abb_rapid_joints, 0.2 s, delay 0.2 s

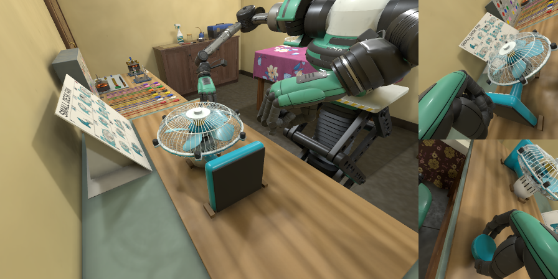R joints 67 95 -83 108 126 -52 -76, 374 -360 861, 1 2 -100, 35 94 2, 44, tips 16 16 124, 24 74 126, 7 75 125, -10 40 60, -21 39 54. L joints 95 68 -86 115 96 -41 -5, 509 139 1035, 16 -20 -97, -63 74 -26, 0, tips 21 -44 81, 18 -48 125, 6 -44 75, -10 -40 66, -22 -39 60. Torso joints 259. Base. Camera 762 363 1246, -36 -74 -57, -86 49 -9
T_ROB_R: MoveAbsJ [66.9,94.5,-83.0,108.0,125.5,-51.6,-76.1], vmax, fine, tool0;
T_ROB_R: g_MoveTo 44.2;
T_ROB_R: Set_thumb [15.6,15.7,124.1];
T_ROB_R: Set_index [24.0,74.5,125.6];
T_ROB_R: Set_middle [6.6,75.4,125.3];
T_ROB_R: Set_ring [-9.8,39.8,60.1];
T_ROB_R: Set_little [-21.0,39.4,54.0];
T_ROB_L: MoveAbsJ [95.2,68.5,-85.8,114.8,95.5,-41.5,-5.0], vmax, fine, tool0;
T_ROB_L: g_MoveTo 0.0;
T_ROB_L: Set_thumb [21.4,-44.1,80.6];
T_ROB_L: Set_index [17.7,-47.7,124.6];
T_ROB_L: Set_middle [6.0,-43.5,74.5];
T_ROB_L: Set_ring [-9.6,-40.1,65.8];
T_ROB_L: Set_little [-22.2,-38.8,59.6];
Set_torso [259.2];
Set_base [0.0,0.0,0.0];

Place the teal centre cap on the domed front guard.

T_ROB_R: MoveAbsJ [76.6,97.2,-75.6,116.2,119.4,-57.6,-52.8], vmax, fine, tool0;
T_ROB_R: g_MoveTo 29.7;
T_ROB_R: Set_thumb [16.3,32.1,121.4];
T_ROB_R: Set_index [22.9,65.2,124.2];
T_ROB_R: Set_middle [6.4,65.9,123.0];
T_ROB_R: Set_ring [-9.5,40.2,57.5];
T_ROB_R: Set_little [-20.9,40.2,52.4];
T_ROB_L: MoveAbsJ [95.5,68.5,-85.6,114.8,95.7,-41.7,-4.9], vmax, fine, tool0;
T_ROB_L: Set_thumb [21.4,-44.2,80.6];
T_ROB_L: Set_index [17.3,-47.6,124.3];
T_ROB_L: Set_middle [6.0,-44.0,74.1];
T_ROB_L: Set_ring [-9.6,-40.1,65.7];
T_ROB_L: Set_little [-22.2,-38.8,59.5];
Set_torso [257.0];
Set_base [0.0,-0.1,0.0];
